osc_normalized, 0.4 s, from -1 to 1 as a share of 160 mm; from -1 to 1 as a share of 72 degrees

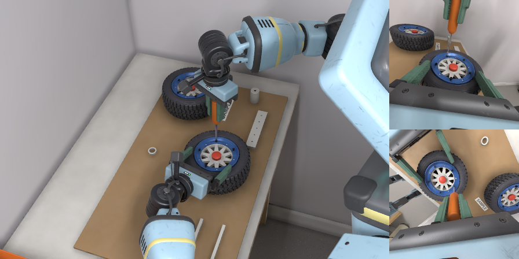R 571 -65 189, 0 1 -100, 99 -16 0, 22. L 537 16 98, 10 -96 -27, -99 -11 0, 110. Base. Camera 43 627 1078, 45 -51 -74, -78 -63 -4

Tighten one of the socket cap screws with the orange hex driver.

[-0.004, 0.000, 0.047, 0.004, -0.005, 0.416, 1.00, 0.000, 0.000, 0.000, 0.000, 0.000, 0.000, -0.99, 0.000, 0.000, 0.000]
